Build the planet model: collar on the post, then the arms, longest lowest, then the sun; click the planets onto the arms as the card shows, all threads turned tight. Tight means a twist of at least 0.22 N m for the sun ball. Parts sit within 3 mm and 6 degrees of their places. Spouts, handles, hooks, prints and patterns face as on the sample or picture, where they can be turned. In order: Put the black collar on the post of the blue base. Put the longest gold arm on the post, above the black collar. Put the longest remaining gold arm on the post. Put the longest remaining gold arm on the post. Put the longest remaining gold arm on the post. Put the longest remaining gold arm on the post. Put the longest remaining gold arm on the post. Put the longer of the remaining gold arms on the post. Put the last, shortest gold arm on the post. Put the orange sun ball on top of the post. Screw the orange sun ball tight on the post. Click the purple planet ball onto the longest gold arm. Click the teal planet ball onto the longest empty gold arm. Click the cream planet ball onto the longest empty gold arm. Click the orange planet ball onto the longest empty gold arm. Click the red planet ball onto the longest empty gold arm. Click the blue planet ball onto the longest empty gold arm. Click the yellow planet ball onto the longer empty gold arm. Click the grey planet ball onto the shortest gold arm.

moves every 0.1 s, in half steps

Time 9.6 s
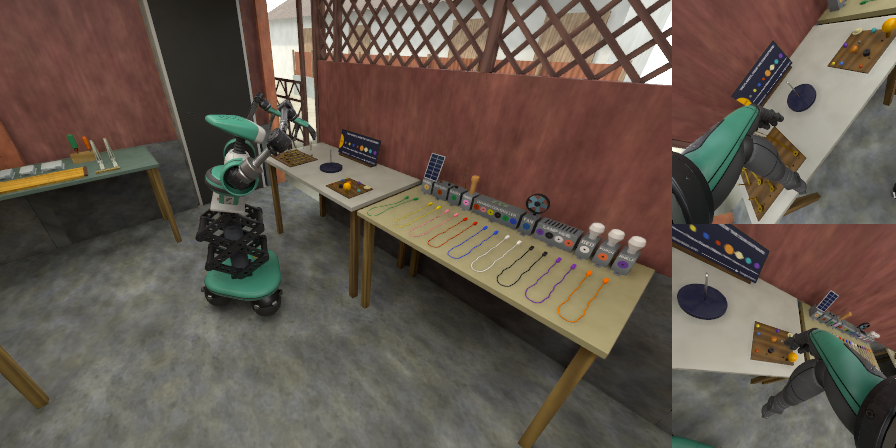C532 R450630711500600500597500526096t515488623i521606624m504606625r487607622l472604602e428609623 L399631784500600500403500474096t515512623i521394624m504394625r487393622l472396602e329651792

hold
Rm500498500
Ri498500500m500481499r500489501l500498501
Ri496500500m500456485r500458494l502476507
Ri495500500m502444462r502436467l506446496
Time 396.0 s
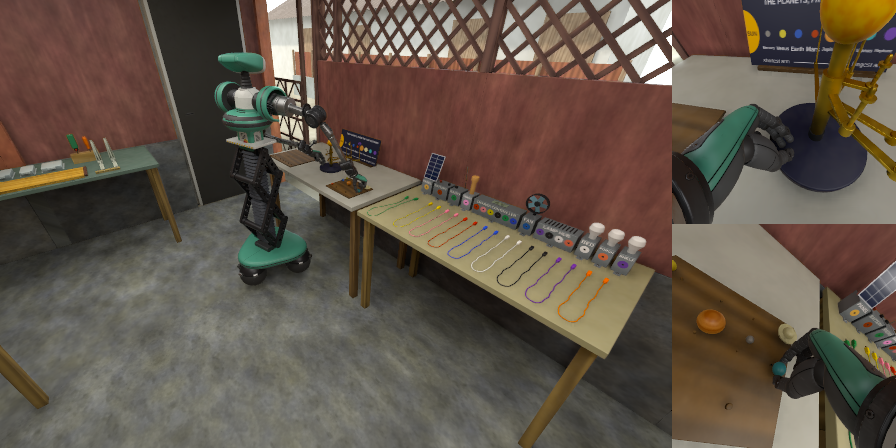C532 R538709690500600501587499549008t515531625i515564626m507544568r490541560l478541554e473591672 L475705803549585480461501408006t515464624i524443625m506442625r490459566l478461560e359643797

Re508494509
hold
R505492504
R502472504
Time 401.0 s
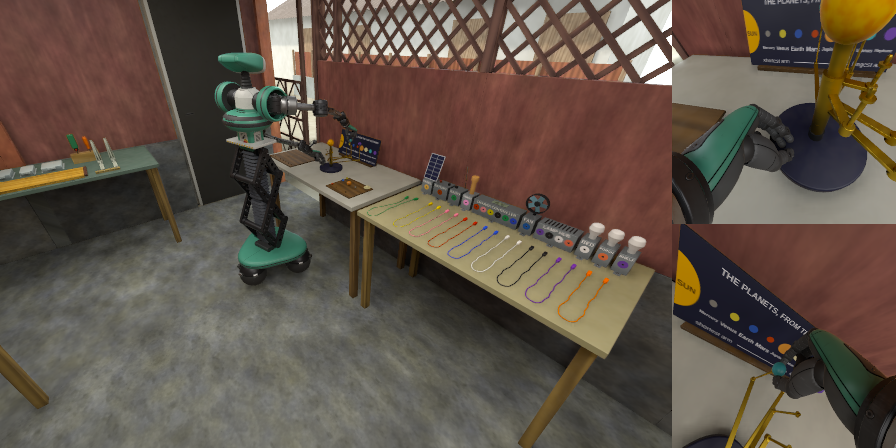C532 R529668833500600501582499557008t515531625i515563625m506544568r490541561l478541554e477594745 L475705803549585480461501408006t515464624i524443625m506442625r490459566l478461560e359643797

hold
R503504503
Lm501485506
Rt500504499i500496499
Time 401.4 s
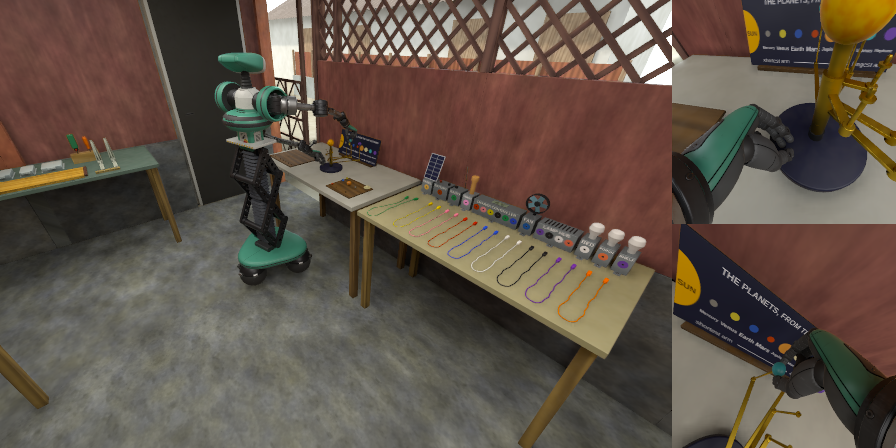C532 R529668833500600501582499557008t515531625i515563625m506544568r490541561l478541554e477594745 L475705803549585480461501408006t515464624i524443625m506442625r490459566l478461560e359643797

R503502503t500501500i500499500
R503500503t500499500i500501500 Lm500485506
R503496503t500498500i500502500
R503492503t500498500i500502500
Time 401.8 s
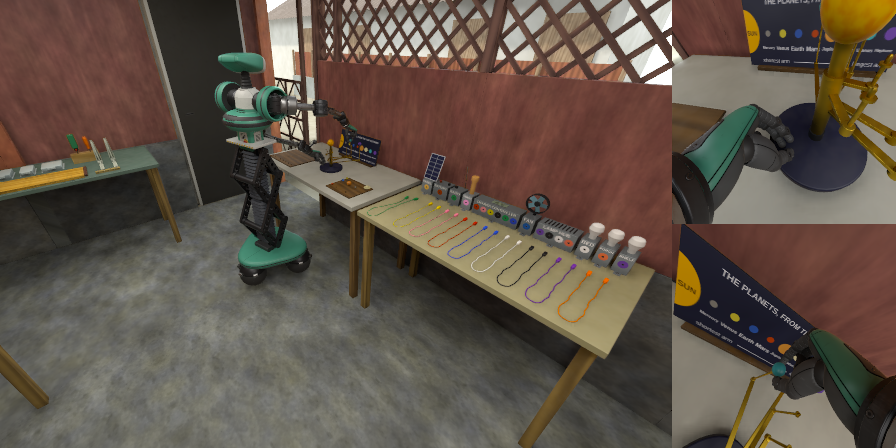C532 R529667834500600501582499557011t515529625i515565626m506544568r490541561l478541554e477594745 L475705803549585480461501408006t515464624i524443625m507442625r490459566l478461560e359643797

R503492503t500497500i500503500
R503492503t500507500i500494500m500499507r500499506l501498505
R503492503i500494500
R505492504
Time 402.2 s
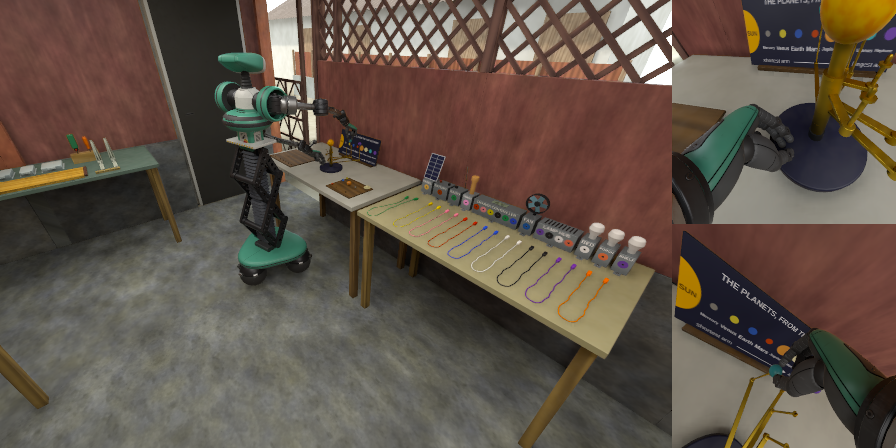C532 R529665834500600501582499557004t515533625i515561626m506543574r490540566l479539559e477593744 L475705803549585480461501408006t515464624i524443625m507442625r490459566l478461560e359643797

R505494504t500507499i501493499
R503494503t500506500i501494500
R503498503t500506500i500494500
Rt500505500i500495500 Lm499485506
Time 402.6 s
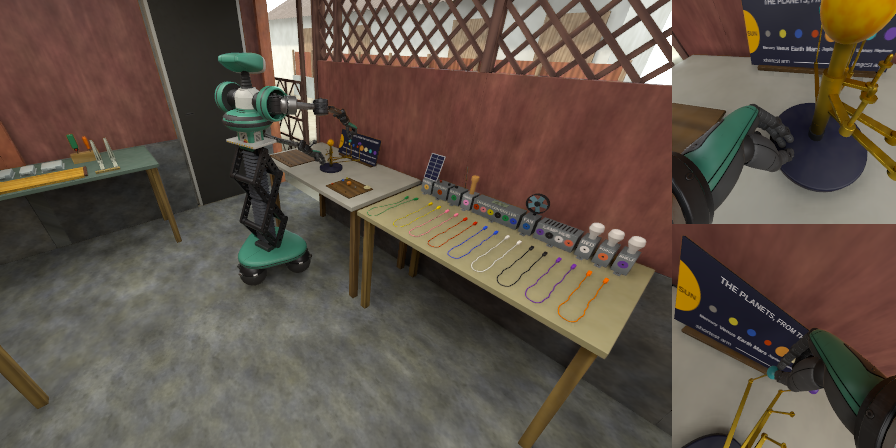C532 R529663834500600501582499557000t515540625i516555626m506543574r490540566l479539559e477592744 L475705803549585480461501408006t515464624i524443625m506442625r490459566l478461560e359643797

Rt500503499
Rt501508497i501493497m500500499r500500499l500501499
Rt501513496i502488496m500500497r500500497l500500498
Rt501515495i502487495l501500497
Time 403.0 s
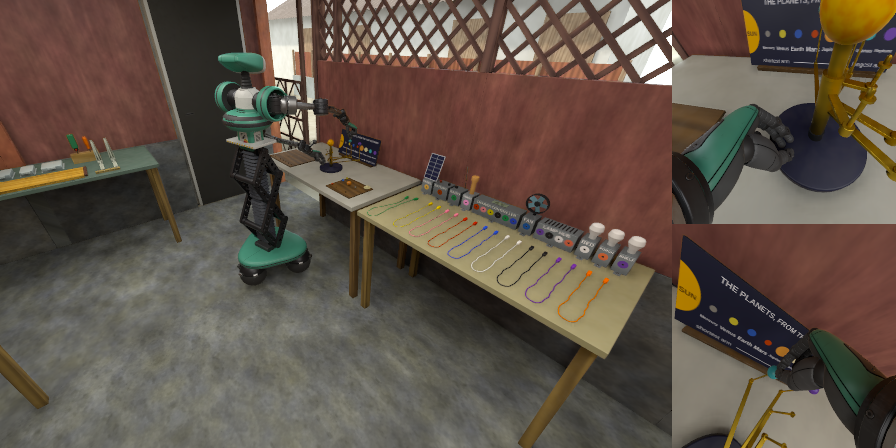C532 R529664834500600501582499557000t515543624i516553626m506543573r490540565l479539558e477592744 L475705803549585480461501408006t515464624i524443625m506442625r490459566l478461560e359643797

R503508503m500500497r500500497l501500497
R503512503m500500497r500500497 Lm500486505
R503514503t502513495m500500497l500500498
R504518501499498502500m500500497r500500497l500500498
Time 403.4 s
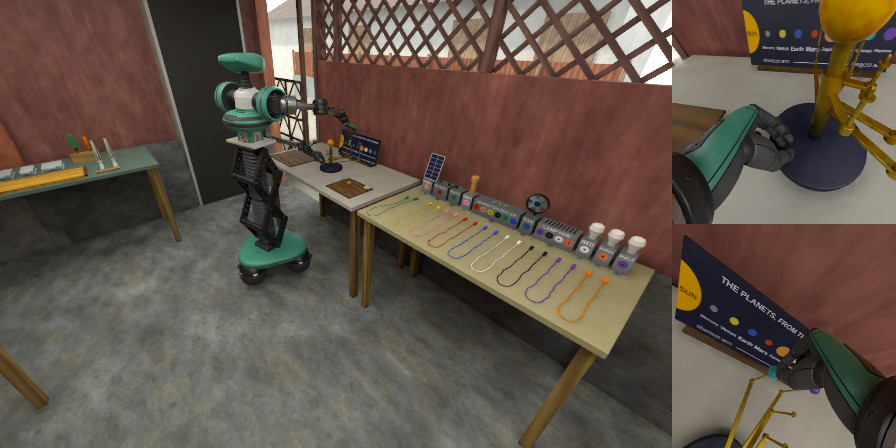C532 R529664834500600501582499557000t514543624i516552626m506543569r491540561l479539555e477593745 L475705803549585480461501408007t515464624i524443625m506441625r490459566l478461560e359643797

R504520501m500500497l500500498
R504524501m500500497r500500497l500501498
R504526501m500500497l500501498 L498524506m500488505
R504530501m500500497r499501498 L498526506
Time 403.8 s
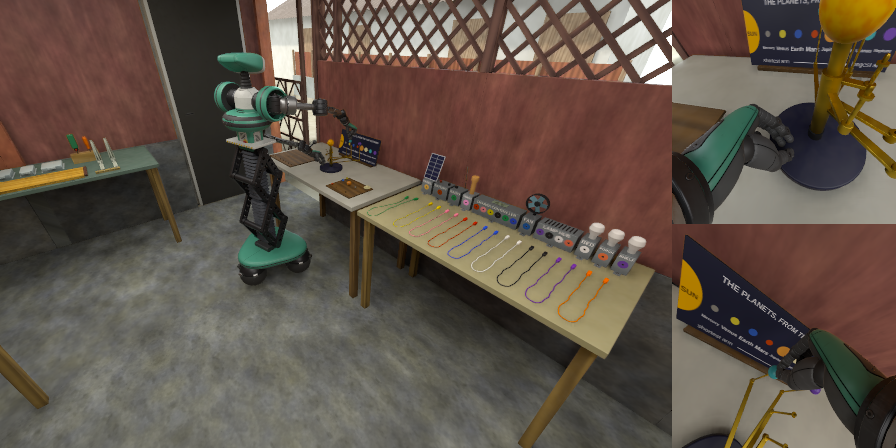C532 R529664834500600501582499558000t514543624i516553626m506543565r491540558l479540552e477593745 L475705803549585480461501408007t515464624i524443625m506441625r490459566l478461560e359643797

R504534501t502512496i502489496m500501498r499501498l500501499
R503536500t501508498i501493498r499502499 Lm500489505
Rm500501501r500501500l500501501 Lm500490505
Ri501493497m500500502r500501502l500500502
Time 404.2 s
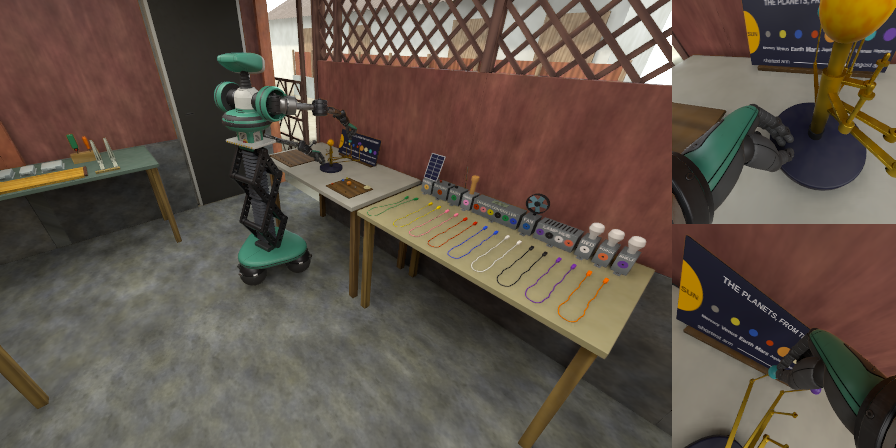C532 R529665834500600502582499558000t513541625i516553626m506544564r490542558l479541552e477594745 L475705803549585480461501408007t515464624i524443625m507440626r490459566l478461560e359643797

Rt502509497m500500503r500500502 Lm500491505
R507508503499500502500
Lm500491505
Lm499492505
